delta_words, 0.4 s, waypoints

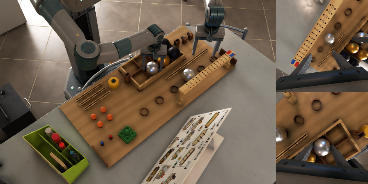R 75 1221 910, 0 100 0, -100 0 9, 79. L 331 1109 919, 0 100 0, -100 0 9, 90. Base. Camera 2181, 0 85 53, 100 0 0

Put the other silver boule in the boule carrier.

R up 29 L left 2 up 8 near 2 B500500500
